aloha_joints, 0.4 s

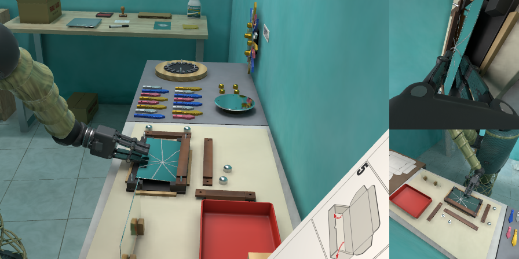R joints 130 16 45 133 -150 -82 46, 707 -6 59, 96 -2 -27, -27 0 -96, 20. Torso joints 407. Base. Camera 866 -1093 694, 0 89 -45, 100 2 3
[2.274, 0.286, 0.786, 2.314, -2.626, -1.429, 0.799, 0.18, 0.407, 0.000, 0.000, 0.000]

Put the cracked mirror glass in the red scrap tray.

[2.284, 0.290, 0.789, 2.313, -2.622, -1.423, 0.795, 0.18, 0.407, 0.000, 0.000, 0.000]
